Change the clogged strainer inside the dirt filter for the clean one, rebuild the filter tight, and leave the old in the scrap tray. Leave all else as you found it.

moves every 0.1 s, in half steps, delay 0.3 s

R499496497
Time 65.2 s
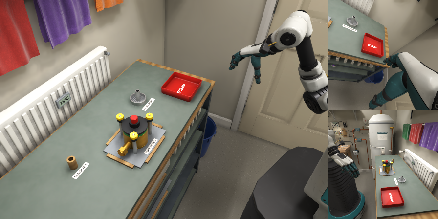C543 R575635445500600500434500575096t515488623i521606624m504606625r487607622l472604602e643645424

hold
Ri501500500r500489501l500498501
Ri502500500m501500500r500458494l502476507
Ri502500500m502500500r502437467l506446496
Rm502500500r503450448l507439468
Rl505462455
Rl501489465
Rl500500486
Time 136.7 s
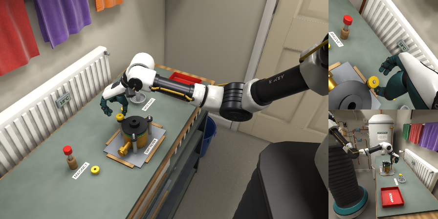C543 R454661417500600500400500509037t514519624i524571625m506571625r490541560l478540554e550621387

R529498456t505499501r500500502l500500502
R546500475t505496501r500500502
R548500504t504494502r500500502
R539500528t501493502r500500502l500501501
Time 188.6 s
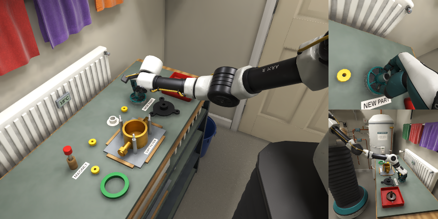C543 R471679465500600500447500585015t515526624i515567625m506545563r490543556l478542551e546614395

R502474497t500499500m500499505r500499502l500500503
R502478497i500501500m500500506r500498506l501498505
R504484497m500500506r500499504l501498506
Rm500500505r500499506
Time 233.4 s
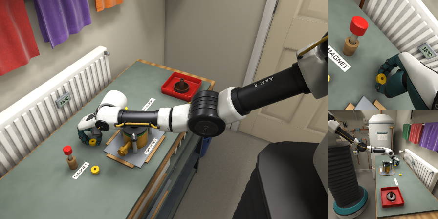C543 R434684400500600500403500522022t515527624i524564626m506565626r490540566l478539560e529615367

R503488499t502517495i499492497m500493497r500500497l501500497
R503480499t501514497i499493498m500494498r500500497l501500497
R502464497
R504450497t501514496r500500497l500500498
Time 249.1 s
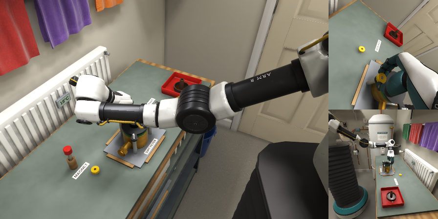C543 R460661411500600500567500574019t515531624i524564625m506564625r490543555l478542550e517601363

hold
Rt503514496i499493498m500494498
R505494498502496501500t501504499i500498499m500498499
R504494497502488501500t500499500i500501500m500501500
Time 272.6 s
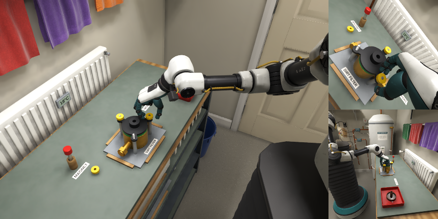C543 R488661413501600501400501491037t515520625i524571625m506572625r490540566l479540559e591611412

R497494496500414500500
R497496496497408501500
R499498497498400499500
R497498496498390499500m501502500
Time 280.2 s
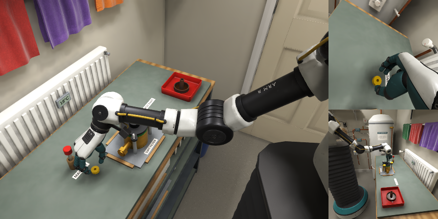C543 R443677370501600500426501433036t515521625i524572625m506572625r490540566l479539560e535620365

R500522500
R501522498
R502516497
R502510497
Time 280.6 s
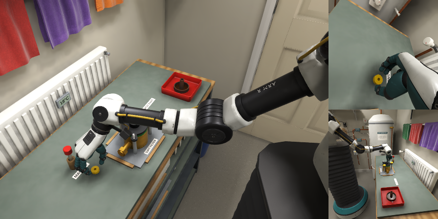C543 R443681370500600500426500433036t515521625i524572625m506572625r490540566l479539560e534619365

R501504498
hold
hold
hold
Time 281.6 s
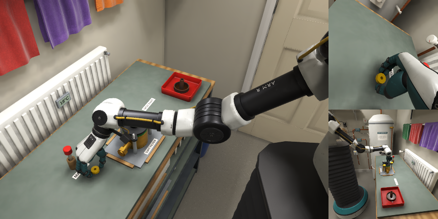C543 R443684370500600500426500433027t515526625i524568625m506568625r490540566l479539560e533619365

Rt502517495i499493498m500493497r500500497l500500497
Rt502521493i499490497m500490496
Rr500500497l501500497
R501490498i498489497m499489496r500500497
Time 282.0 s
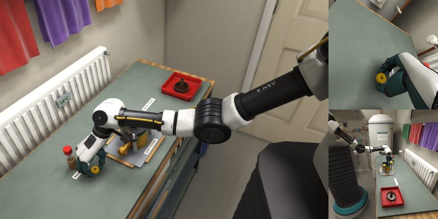C543 R443684370500600500426500433021t515529624i524565625m506566625r490540565l479539559e533619365

R501480498l501501498
R503466499r500500497l500500498
R504456497l500500498
R503444499
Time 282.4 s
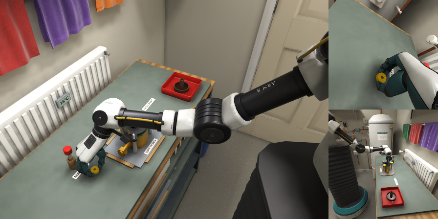C543 R443683370500600500426500433019t516531624i524564625m506565625r491540562l479539556e533619365

R501436498t501519493r499501497l500501498
R501430498
R504428500500498500500
R522430510500486500500i499490497r500501499l500501499
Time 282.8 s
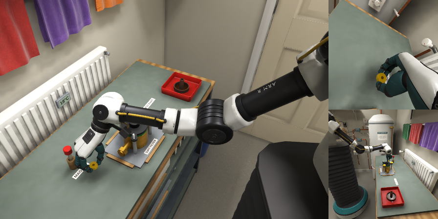C543 R443675370500600500426500433019t516531624i523564625m506565625r491540559l479539553e535620365

R545436522500470500500
R575446542501450498500
R600456555500432500500t500519494r500501499l500501499
R613472565498422499500
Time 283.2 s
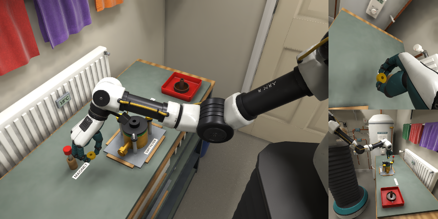C543 R447660372499600500432500427019t515531624i524564625m506565625r490541557l478541551e537620370

R612488562498422499500
R591498550499436497500
R566504534499454497500
R536502518498476499500
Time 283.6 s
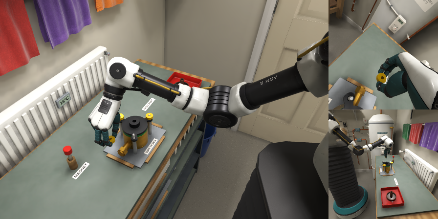C543 R464654383499600500468500405019t514530624i524564625m506565625r490542556l478542551e545619386

R516500504498490499500
hold
hold
hold
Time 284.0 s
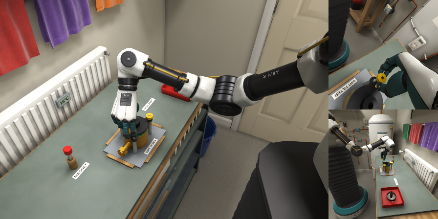C543 R475655389500600500494500400019t514530624i524564625m506565625r490542556l478542551e548618390

R501500498
R501504498
R501504498
R503502499
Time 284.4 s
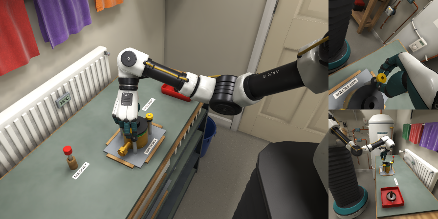C543 R475656389500600499495499400019t514530624i524564625m506565625r490542556l478542551e547618390

R503500499t503520494r500501500
R504500497
R502500497
R502500497
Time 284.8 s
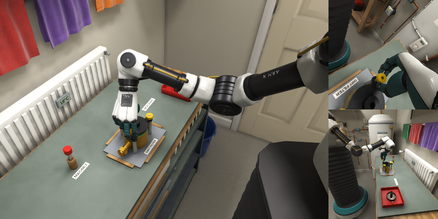C543 R475657390500600499495499400019t514530624i524564625m506565625r490543556l478542551e547618390

R501502498
R501502498
R501502498
hold
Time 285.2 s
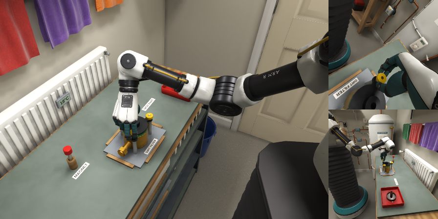C543 R475658389500600500495500400019t515530624i524564625m506565625r490543556l478542551e547618389

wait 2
R504500497
R504504497
R502508497
R501508498502502501500
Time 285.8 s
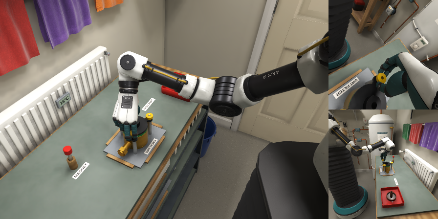C543 R475658389500600499495499400019t515530624i524564625m506565625r490543556l478542551e547618389

R501502498500514500500
R502500497500532500500
R502500497500566500500
R502500497502598501500
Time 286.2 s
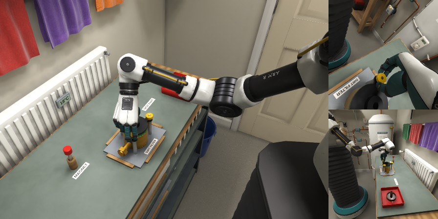C543 R475660389500600500492500400019t515530624i524564625m506565625r490543556l478542551e548619389

R504500497502614501500
R502500497500618500500
R500500496500616500500
R500500496499614502500
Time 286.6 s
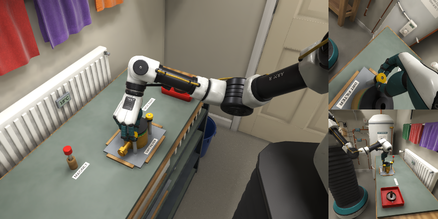C543 R475660389500600501448501415019t515530624i524563625m506565625r490543556l478542551e564623394

R500500496501580503500
R499498497502540501500
hold
R499500497500502500500
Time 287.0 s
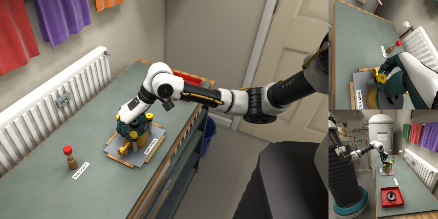C543 R476660389500600500403500474019t514530624i524563625m506565625r490543556l478542551e575631386

hold
hold
Rt501512497i499495499m500494498
R498500495t500502500i500499500m500499500
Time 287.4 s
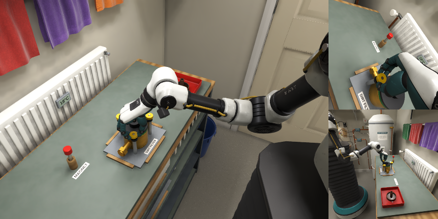C543 R476660389500600500401500483019t514530624i524563625m506565625r490543556l478542551e576631385

R484498480t500498500i500502500m500502500
R468498464t500497500i500504500m500504500
R453496465t501495499i500508500m500507500r500499501l500499501
R448496478t502500499m500505500r500500503l501497503
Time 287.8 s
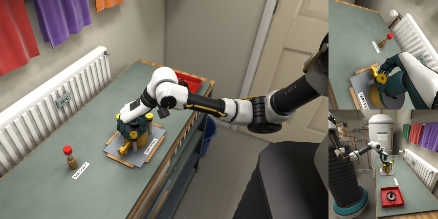C543 R475660388500600500401500483022t513527625i524563625m506565625r490543556l478542551e575632383

R451496505r500499504l501498505
R464496528t499505498m501501500r500497504l500499503
R486498542t497504499r500498505l500501504
R510498544r500499505l500499504
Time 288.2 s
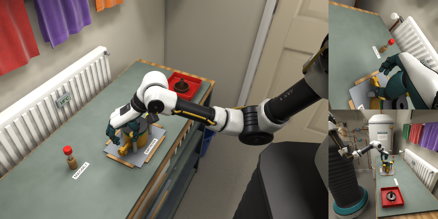C543 R466660384500600500401500483037t518519625i524571625m506571625r490542559l479540553e565633375

R532498534t496499500l501499504
R545498514
R545498488t499495501r500500501
R535496469t501495501
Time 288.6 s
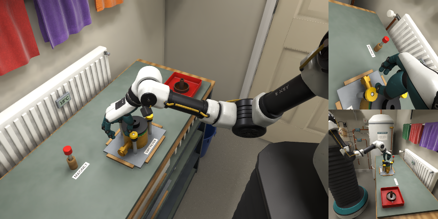C543 R467661392500600500401500484031t514526623i524571625m507572625r490540565l479539559e565630382

R515496456t503494501
R493498450t506497501
R471496461t507501501
R457496478t506505501
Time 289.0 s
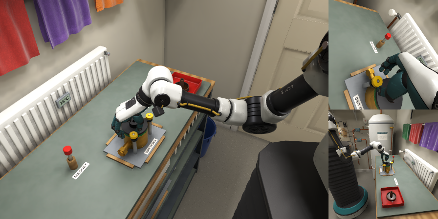C543 R473661388500600501401500483040t510517624i524571625m507572625r490540566l479539559e572632382

R454496504t504508500
R464498528t501507499
R486498542t498505499
R508498543t496502500
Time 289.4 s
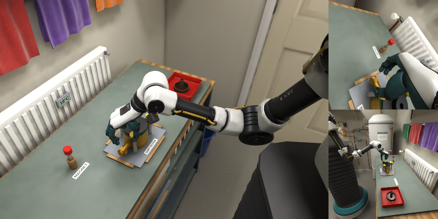C543 R466660384500600500401500483038t519519625i524571625m507572625r490540566l479539559e565633375

R531498531t496500500
R545498514t496496501
R545498488t498495501
R538498468t500493501
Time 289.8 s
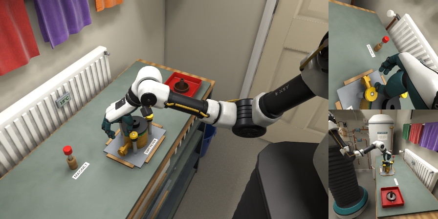C543 R466660392500600500401500484029t516528624i524571625m507572625r490540566l479539559e565630382

R517498452t502493501
R494498449t506496501
R471496461t508500500
R457496478t507505500
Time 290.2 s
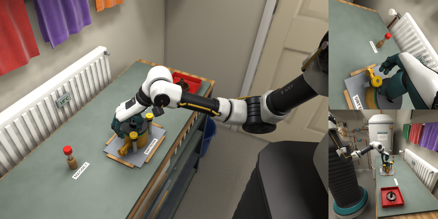C543 R473661389500600501401500483037t509519624i524571625m507572625r490540566l479539559e572632382

R454496504t504508499
R463498525t500508499
R487498541t498505499
R509498542t496502499
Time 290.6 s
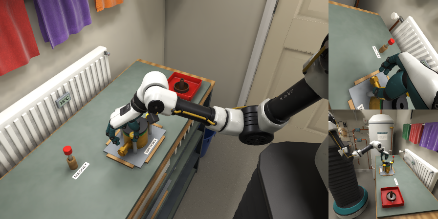C543 R465661385500600500401500483036t521520625i524571625m507572625r490540566l479539559e565633375

R531496531t495499500
R545498514t495496501
R547498489t496493501
R540500469t499492502
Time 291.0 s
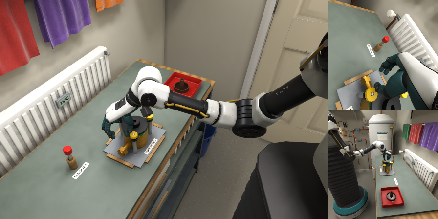C543 R465660392500600500401500484028t517528623i524571625m507572625r490540566l479539559e565630382

R519500453t502492502
R497498448t505495501
R472496459t507500500
R455496478t507504500
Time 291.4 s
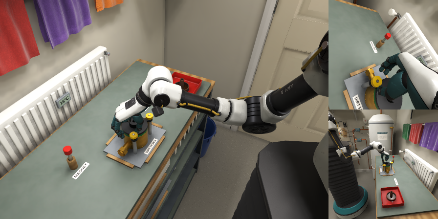C543 R473661388500600501401500483040t509517625i524571625m507572625r490540566l479539559e572632382

R454498504t505508500
R463498525t501510499
R485498540t498510499
R508498543t494506499
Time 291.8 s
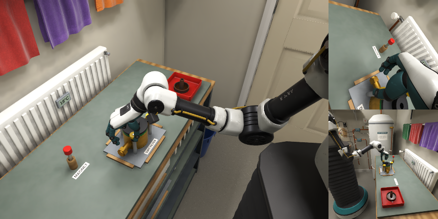C543 R466661384500600500401500483041t519515625i524571625m507572625r490540566l479539559e565633375

R532498534t494501500
R547496515t495498500
R554496489t497496501
R554496473500494500500t500494501
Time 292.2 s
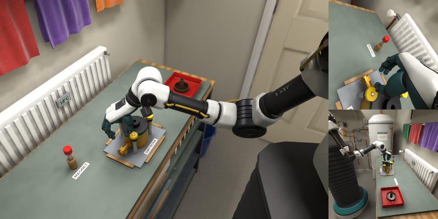C543 R466661392500600500401500484029t516528624i524571625m507572625r490540566l479539559e565630382

R535496474500460500500t502494501
R515496485501422498500t503497500
R500498500501400498500t502499500
R496498503498396499500
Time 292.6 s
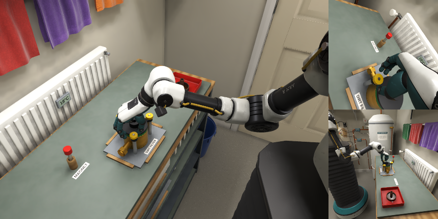C543 R476661389500600501405500467034t513522624i524571625m507572625r490540566l479539559e575630387

R497496501498394499500
R499494497498392499500
R500494496498392499500
R500494496498400499500
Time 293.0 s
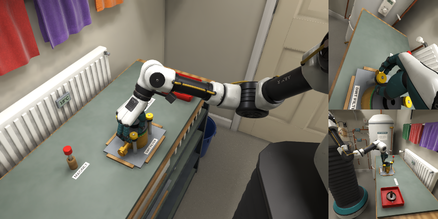C543 R475661390500600501449501414035t515522624i524571625m507572625r490540566l479539559e564623394

R500494496498434499500
R501494498500472500500
R503496499
hold
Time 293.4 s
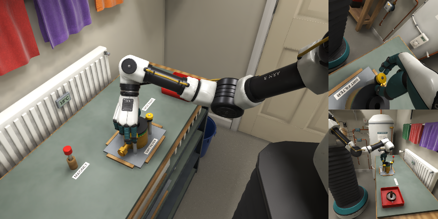C543 R475661389500600500503500400035t515522624i524571625m507572625r490540566l479539559e545618387

R503496499500500500500
hold
hold
Rt500505500i500496500m500495500
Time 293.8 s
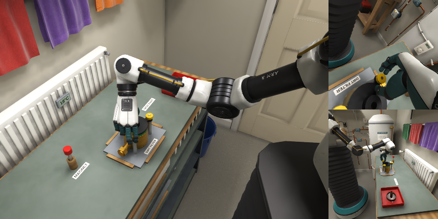C543 R475661389500600500504500400035t515522624i524571625m507572625r490540566l479539559e545618387

R501498498500502500500
Rt500505500i500496500m500495500
R501496498500504500500t500504500i500496500m500495500
R502496497500508500500t500504500i500496500
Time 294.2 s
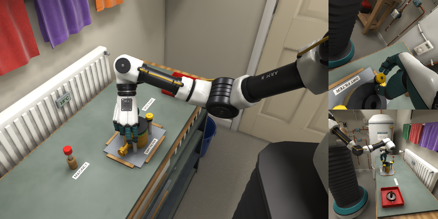C543 R475661389500600500503500400027t515526624i524568625m507567625r490540566l479539559e544618387

R502496497500518500500t500503499i500499500m500499499
R503498499502554501500t501511497i499497499m499496498r500500498l500501498
R503498499502592501500t502519494i498493498m499492497r500500497l500500497
R504496497500614500500t503520494i498491497m499491497l501500497
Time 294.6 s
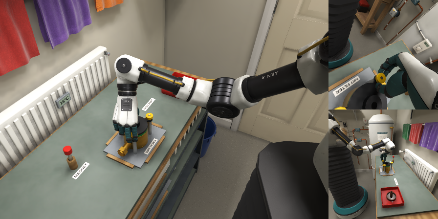C543 R475661389500600500497500400023t515527625i524565625m507565625r490540566l479539559e546618388

R505496496499616502500i498489497m500490497r500500497l501500498
R503496495501616503500r500500497l501501498
R501496494501616503500l500500498
R500496496499612502500r500500497l500500498
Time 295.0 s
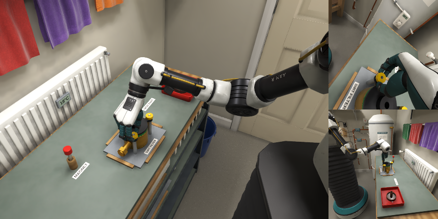C543 R475661390501600500428501431019t514530624i524565625m506564625r491540562l479539556e565624394

R500496496500612500500
R498496495502612501500t504519494m500491496r499501497l500501498
R498496495502614501500
R498496495503616499500
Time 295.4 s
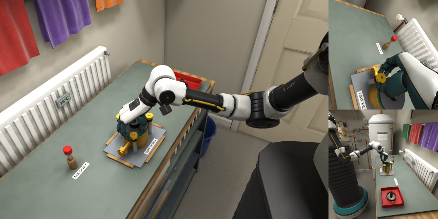C543 R475661389500600499400500500019t514530624i524565625m506564625r491540559l479540553e576632383

R497496496503620499500r500501499l500501499
R497498496503622499500
R497496496501622498500
R497496496501620498500r500501499l500501499
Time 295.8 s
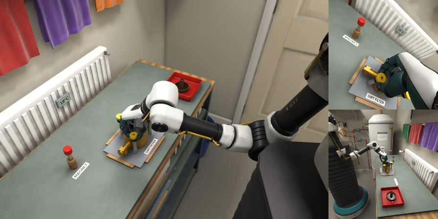C543 R476661389500600499423500564019t514530624i524565625m506563625r490541557l478541552e569638358

R497496498501620498500
R497496496503598499500
R497496496503554499500
R499496497501518498500
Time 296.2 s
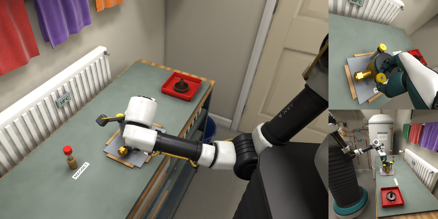C543 R475661389499600499494501600019t514530624i523564625m506563625r490542556l478542551e553633348

hold
hold
hold
hold
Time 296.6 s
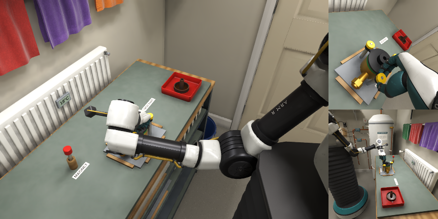C543 R475661389500600500518500598019t513530624i523564625m506564625r490542556l478542551e548631347

hold
R498496499500528500500
R498496499500554500500
R498496499501546498500t506520494r500501500
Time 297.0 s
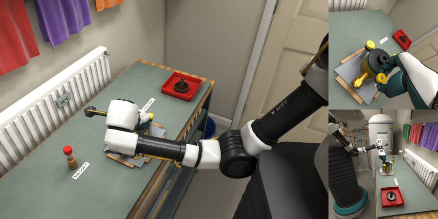C543 R475661389500600500519500598019t513530624i523564625m506564625r490542556l478542551e548631347

hold
hold
hold
Rt503510498i499495499m500496499
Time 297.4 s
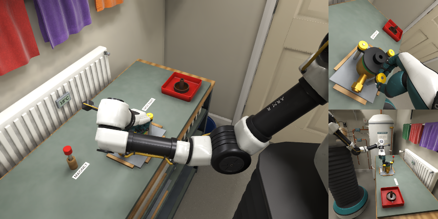C543 R475661389500600501543499590019t513530624i523564625m506564625r490543556l478542551e542627348

R498496499500498500500t499500500i500499500m500500501
R499496497500490500500t500498500i500502500m500502500
R499496497500474500500t500497500i500504500m500504500
R500496496499440497500t501497500i500505500m500504499
R502496497499406497500i500503500
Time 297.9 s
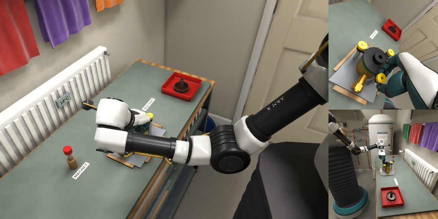C543 R475661389500600501542500591022t513528624i524564625m506565626r490543556l478542551e542627348

R505496496500386500500t501498500i500502500m500502500r500498502l500499502
R505496498502380501500r500497504l500499503
R503496499502382501500t501499500m500502501r500498506
R502498501500382500500t501499500l501498503
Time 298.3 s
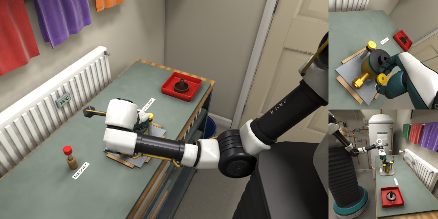C543 R475661389501600500497500600029t513525624i524569625m506569625r490543556l478542551e554634348

R500498500500382500500r500501503l501498503
R501498498500382500500i500501500r500501503l500500503
R499496497497382501500r500500502l500500503
R501496498497384501500r500500502
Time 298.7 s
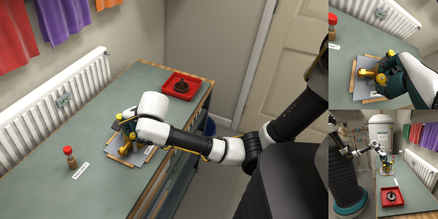C543 R475661389501600501419500559031t514523624i524570625m506570625r490540562l479539555e569638360

R501496498498386499500
R501496498498390499500r500500502l500500501
R499494497497422501500
R500494500497462501500
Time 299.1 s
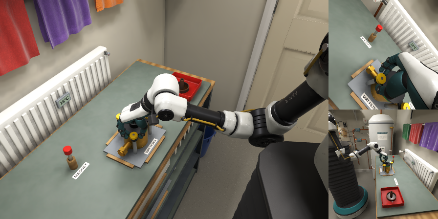C543 R475661389500600501400500493032t515523624i524571625m506570625r490541565l478540558e575632384

Rl501500501
R501498498
R501498498
Rt500505500i500496500m501495500
